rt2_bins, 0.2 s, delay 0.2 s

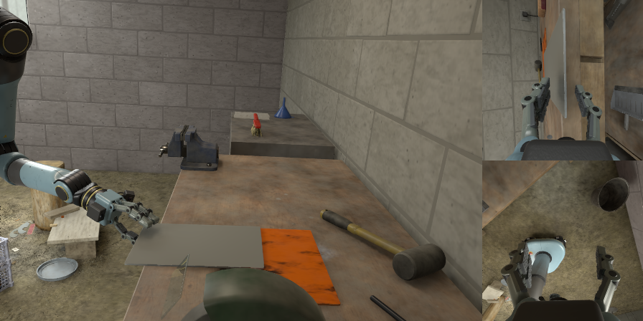R 513 -242 1, -2 0 -100, 0 -100 0, 104. L 464 257 2, 95 7 -29, -28 -9 -95, 46. Camera 1018 -345 433, -45 84 -30, 87 49 5

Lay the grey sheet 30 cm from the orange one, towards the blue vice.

0 128 128 128 128 128 128 0 128 128 128 129 128 127 140
